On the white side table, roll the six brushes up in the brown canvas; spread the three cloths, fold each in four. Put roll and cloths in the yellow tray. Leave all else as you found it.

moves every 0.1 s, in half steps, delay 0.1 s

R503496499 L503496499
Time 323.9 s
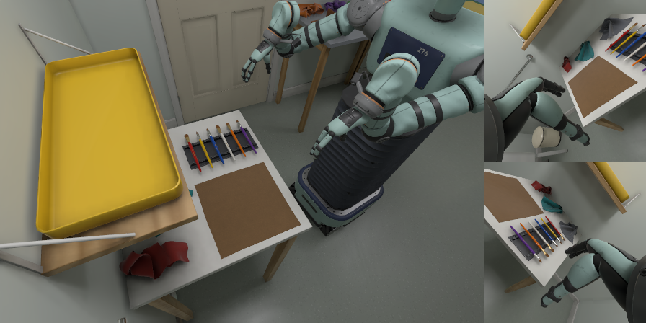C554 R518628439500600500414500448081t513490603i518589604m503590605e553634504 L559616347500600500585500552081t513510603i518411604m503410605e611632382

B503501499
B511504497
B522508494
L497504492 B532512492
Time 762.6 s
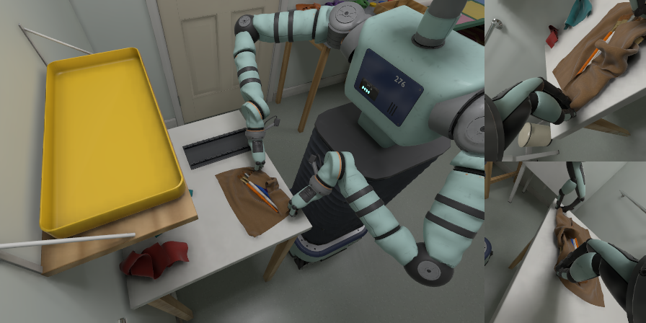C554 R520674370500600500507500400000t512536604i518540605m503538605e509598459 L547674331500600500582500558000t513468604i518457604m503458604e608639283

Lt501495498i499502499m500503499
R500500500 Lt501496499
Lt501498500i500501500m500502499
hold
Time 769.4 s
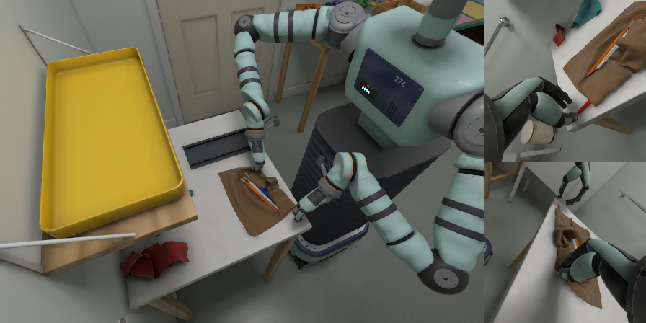C554 R520674370500600500507500400000t512536604i518540605m503538605e509598459 L551668326500600500581500559019t513476604i518445606m503444605e613637279

L496496512
hold
L502498501
hold
hold
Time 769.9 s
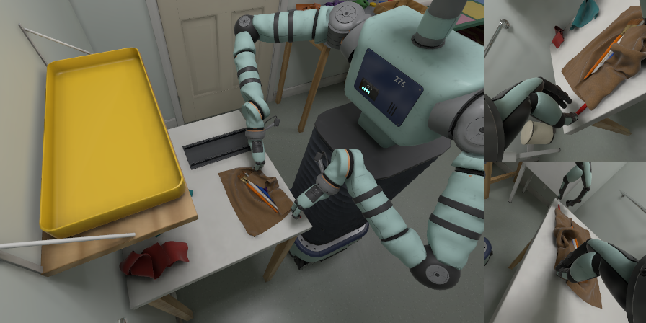C554 R520674370500600500507500400000t512536604i518540605m503538605e509598459 L549668328500600500581500559020t513477604i518445606m503444605e611638281

Lt500502501i499497501m500501499
Lt500510502i499487502m501510492
Lt500522502i497476501m501516479
Lt500529499i496472498m501516467
Lt500525497i496479496m501508468
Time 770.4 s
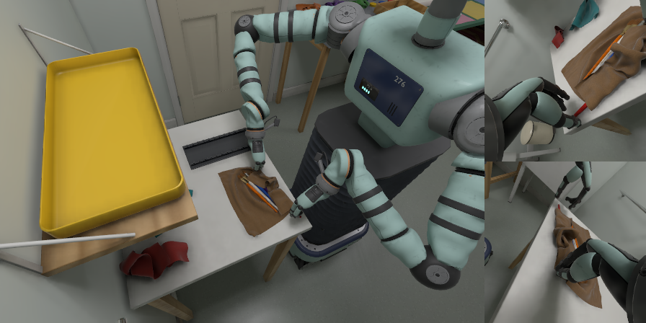C554 R520674370500600500507500400000t512536604i518540605m503538605e509598459 L549668328500600500581500559036t512491607i516427608m504458591e611638281

Li498489497m500503481
Li499495498
Lm501501496
hold
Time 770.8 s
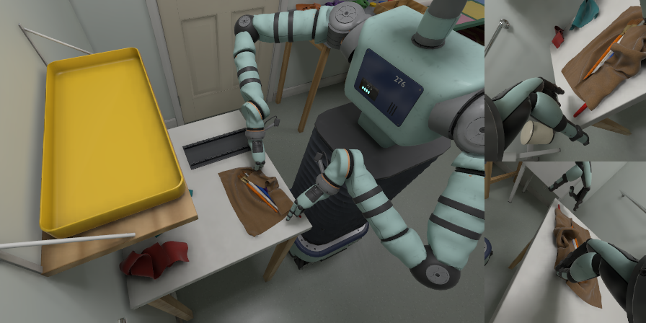C554 R520674370500600500507500400000t512536604i518540605m503538605e509598459 L549668328500600500581500559060t512510603i513413604m504463566e611638281

Lt500492501i499505501m501500497
Lt500488497i499510495
Lt500485491i499511491
Lt500488487i500508488
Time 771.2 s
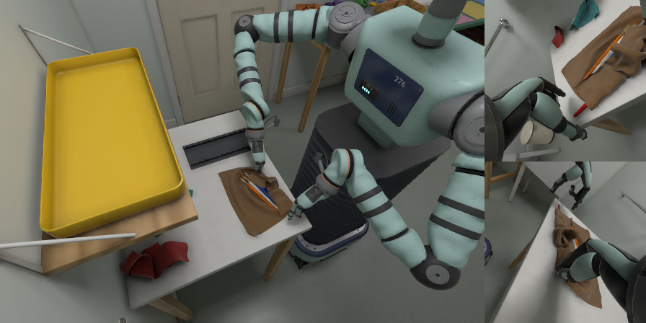C554 R520674370500600500507500400000t512536604i518540605m503538605e509598459 L549668328500600500581500559045t513501603i512423605m506463562e611638281

Lt501490489i501508489
Lt501489494i501510494
Lt501489498i501510497
Lt501490499i501509499
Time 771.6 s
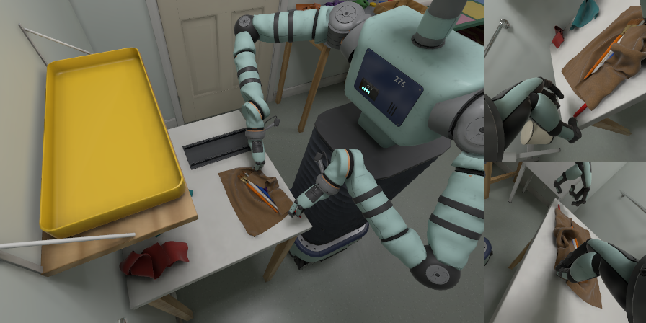C554 R520674370500600500507500400000t512536604i518540605m503538605e509598459 L549668328500600500581500559026t513487591i513435592m506463562e611638281

Lt501491500
Li501505500
Lt500499500i500501500
Lt499504499i500505499m500500499
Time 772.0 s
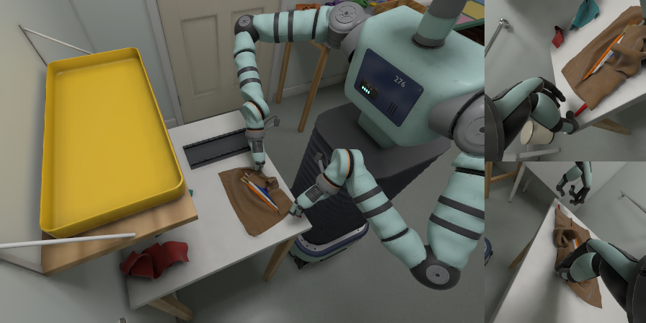C554 R520674370500600500507500400000t512536604i518540605m503538605e509598459 L549668328500600500581500559012t514477591i514442592m506463562e611638281

Lt499504499i500502500m499500500
Lt500499500i500501500
Lt501496499i501503499m500500499
Lt500499500i500501500m500500501
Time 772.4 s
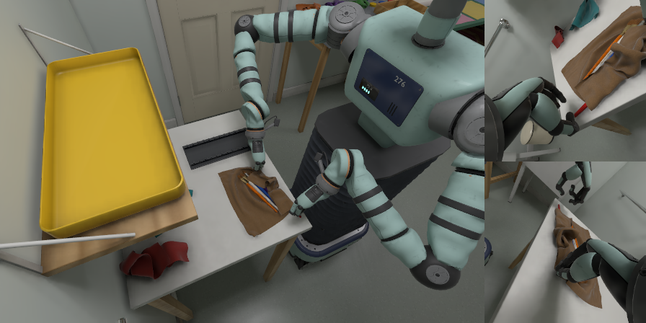C554 R520674370500600500507500400000t512536604i518540605m503538605e509598459 L549668328500600500581500559013t514479591i514444592m505463562e611638281

Lt500499500
Lt500495499i500505499m500500499
Lt500499500i500499500m501500500
Lt500499500i500499500m501500500
Lm500500501
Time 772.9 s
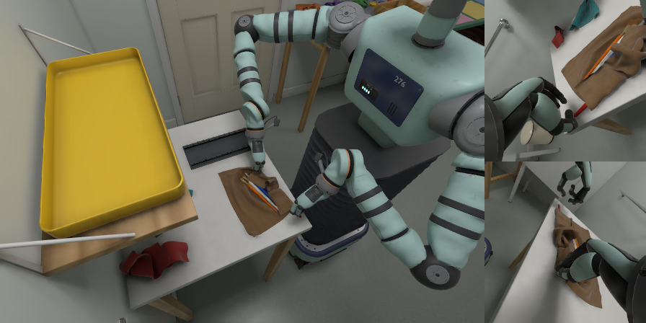C554 R520674370500600500507500400000t512536604i518540605m503538605e509598459 L549668328500600500581500559007t514475590i515448591m505463561e611638281

hold
hold
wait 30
L502500501
L502504501
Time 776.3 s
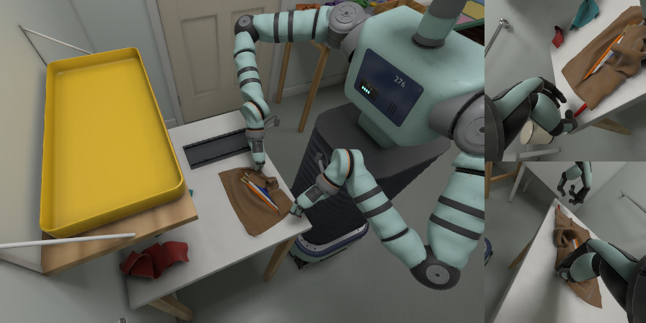C554 R520674370500600500507500400000t512536604i518540605m503538605e509598459 L549668328500600500581500559009t514476590i515445591m505463562e611638281

L502508501
L500508500
L501508503e495496497
L501508503e494496499
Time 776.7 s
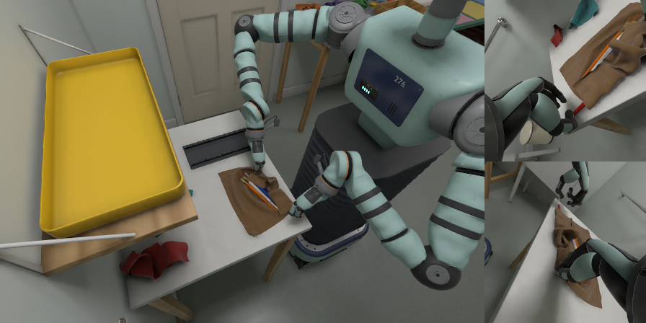C554 R520674370500600500507500400000t512536604i518540605m503538605e509598459 L549670328500600500581500559009t514476590i515445591m505463562e611638281

L500508500e497498501
L502508501e497498501
L501508503e497500501
L501508503e499500502
